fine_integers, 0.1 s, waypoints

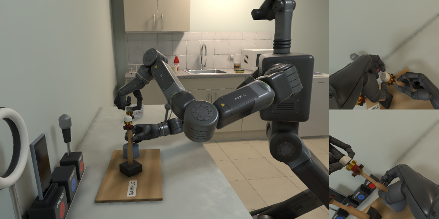R 564 295 88, 16 98 -9, 99 -16 0, 11, tips 16 32 124, 24 58 125, 7 59 125, -10 43 56, -22 42 51. L 563 302 200, 1 0 -100, -93 -36 -1, 14, tips 12 -27 107, 24 -68 108, 6 -45 70, -10 -41 62, -22 -41 56. Base. Camera 146 1078 453, 32 -91 -27, -95 -33 -1
56361,29523,8829,-13980,-11932,-12760,1143,1569,3218,12385,2415,5841,12528,653,5880,12520,-1002,4262,5592,-2207,4194,5078,56338,30169,20034,-25860,17695,-134,1392,1196,-2713,10678,2352,-6756,10821,643,-4453,6962,-1020,-4141,6159,-2160,-4064,5580,0,0,0

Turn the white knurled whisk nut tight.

56385,29567,8768,-14037,-11919,-12714,0,1734,5388,11628,2187,4745,12129,565,4777,12007,-1013,4279,5581,-2172,4202,5083,56303,30118,20075,-25775,17693,-88,1527,1908,-2642,10625,1714,-6825,10767,643,-4455,6886,-1025,-4135,6162,-2153,-4072,5547,-4,-14,1
